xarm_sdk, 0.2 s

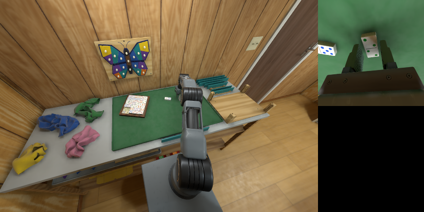R 636 -234 36, 1 0 -100, -4 -100 0, 38. Base. Camera 16 144 689, 64 -19 -75, -28 -96 0
arm.set_servo_cartesian([636.2, -234.0, 36.0, 180.0, -0.3, -2.4])
arm.set_gripper_position(341)
base.move(0.0, 0.0, 0.0)

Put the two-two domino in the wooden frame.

arm.set_servo_cartesian([636.2, -234.0, 29.9, 179.9, -0.4, -2.4])
base.move(0.1, 0.0, 0.0)
